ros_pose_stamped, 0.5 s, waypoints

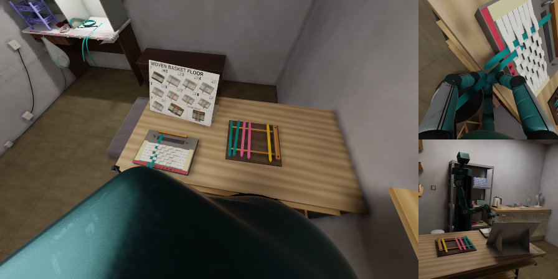R 34 433 41, 44 27 -86, 82 -51 25, 8, tips 0 -16 152, 5 3 148, -13 8 152. Base. Head 44 58. Camera 79 48 766, 38 37 -85, 70 -71 0
pose: {position: {x: 0.0342, y: 0.4331, z: 0.0412}, orientation: {x: -0.827, y: -0.495, z: -0.267, w: 0.006}}
gripper: {position: 0.0082}
thumb: {thumb_x: 0.0000, thumb_y: -0.0156, thumb_z: 0.1518}
index: {index_x: 0.0052, index_y: 0.0030, index_z: 0.1482}
middle: {middle_x: -0.0134, middle_y: 0.0077, middle_z: 0.1520}
base: {forward: 0.0000, left: 0.0000, turn_left: 0.000}
head: {pan: 0.776, tilt: 1.016}

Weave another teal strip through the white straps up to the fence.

pose: {position: {x: 0.0341, y: 0.4330, z: 0.0414}, orientation: {x: -0.828, y: -0.495, z: -0.266, w: 0.004}}
gripper: {position: 0.0174}
thumb: {thumb_x: 0.0000, thumb_y: -0.0207, thumb_z: 0.1520}
index: {index_x: 0.0112, index_y: 0.0063, index_z: 0.1491}
middle: {middle_x: -0.0180, middle_y: 0.0102, middle_z: 0.1523}
base: {forward: 0.0003, left: 0.0000, turn_left: 0.000}
head: {pan: 0.762, tilt: 1.011}
